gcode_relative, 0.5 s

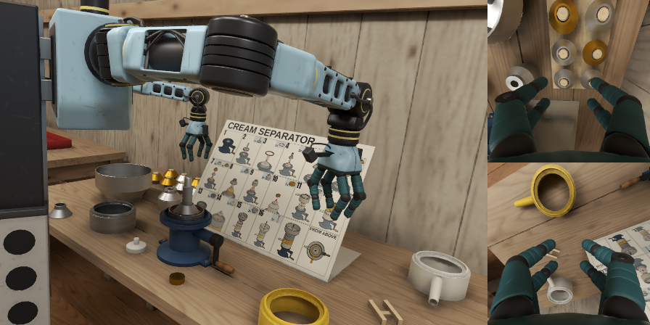R 451 -415 230, 0 0 -100, 0 100 0, 37, tips 19 -26 132, 19 27 131, -19 26 131, -19 -25 131. L 454 328 169, -1 0 -100, 92 40 -1, 61, tips 19 39 131, 19 -38 131, -19 -38 131, -19 38 131. Base. Camera -76 -939 473, 49 84 -22, 87 -49 9

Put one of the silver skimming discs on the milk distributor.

T2 G91 G1 X1.0 Y-23.9 Z-60.4 A0.0 B0.0 C0.0 S65.9
T2 M100 (thumb) 0.0 5.1 0.1
T2 M100 (index) 0.0 -7.0 0.4
T2 M100 (middle) 0.0 -7.0 0.4
T2 M100 (ring) 0.0 7.0 0.4
